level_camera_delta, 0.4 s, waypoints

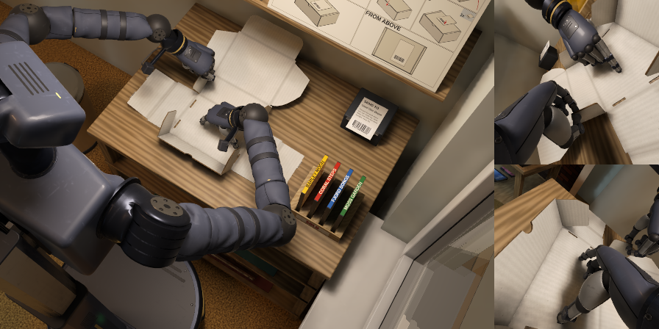R -39 1435 748, -1 100 2, -79 -2 61, 75, tips 15 -16 121, 15 104 124, 6 43 74, -10 40 66, -21 39 59. L -83 1380 905, 14 96 23, -88 2 47, 0, tips 18 -37 107, 19 -51 108, 7 -44 66, -10 -40 59, -21 -39 54. Base. Camera 2228, 3 91 41, 100 -3 0

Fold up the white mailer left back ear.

R503519496498500499485t498511502i500487503m500500500r500500500l500500500 L478503468508499495501t502487492i503514490m500500497r500499498l500499498 B500500500
